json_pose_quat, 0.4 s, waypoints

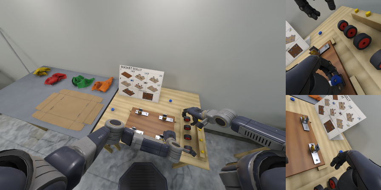R 411 -305 163, 0 0 -100, 91 42 0, 54, tips 14 12 124, 24 81 125, 6 81 125, -10 40 66, -21 39 60. L 311 -187 43, 0 0 -100, -97 25 0, 17, tips 23 -30 124, 25 -64 125, 5 -61 125, -9 -40 59, -21 -39 54. Base. Head 0 49. Camera 111 -2 757, 66 0 -75, 0 -100 0
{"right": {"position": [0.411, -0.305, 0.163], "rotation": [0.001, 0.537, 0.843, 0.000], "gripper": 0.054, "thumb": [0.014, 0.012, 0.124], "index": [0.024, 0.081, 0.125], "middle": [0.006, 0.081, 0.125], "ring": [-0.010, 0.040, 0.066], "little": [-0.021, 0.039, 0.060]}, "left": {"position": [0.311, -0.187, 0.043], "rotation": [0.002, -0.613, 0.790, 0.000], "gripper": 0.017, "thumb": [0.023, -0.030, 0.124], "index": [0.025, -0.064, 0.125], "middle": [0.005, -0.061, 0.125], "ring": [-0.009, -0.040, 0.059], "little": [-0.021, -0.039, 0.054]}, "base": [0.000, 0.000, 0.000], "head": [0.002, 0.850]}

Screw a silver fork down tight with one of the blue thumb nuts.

{"right": {"position": [0.411, -0.306, 0.163], "rotation": [0.000, 0.538, 0.843, -0.001], "index": [0.024, 0.082, 0.125], "ring": [-0.010, 0.041, 0.065], "little": [-0.022, 0.039, 0.060]}, "left": {"position": [0.310, -0.188, 0.043], "rotation": [0.001, -0.488, 0.873, -0.002], "gripper": 0.001, "thumb": [0.014, -0.062, 0.110], "index": [0.022, -0.046, 0.119], "middle": [0.005, -0.048, 0.119], "ring": [-0.010, -0.042, 0.056], "little": [-0.021, -0.041, 0.052]}, "head": [0.000, 0.849]}
